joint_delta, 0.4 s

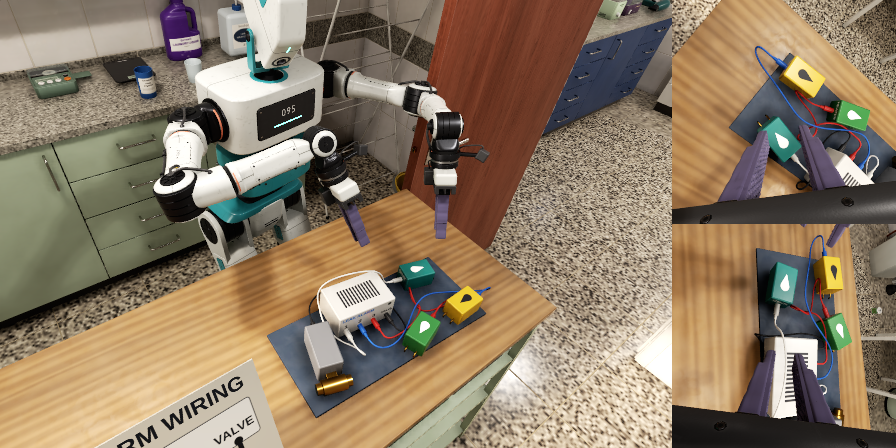R joints 98 37 -81 110 -102 84 4, 517 -92 190, 44 16 -88, 85 -38 36, 23. L joints 94 19 -75 68 -100 89 84, 629 83 188, 30 -14 -94, 54 -79 29, 40. Torso joints 374. Base. Camera 952 -700 919, -47 56 -68, 71 70 8

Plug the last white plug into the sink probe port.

R500501500504500502503500 B500500500
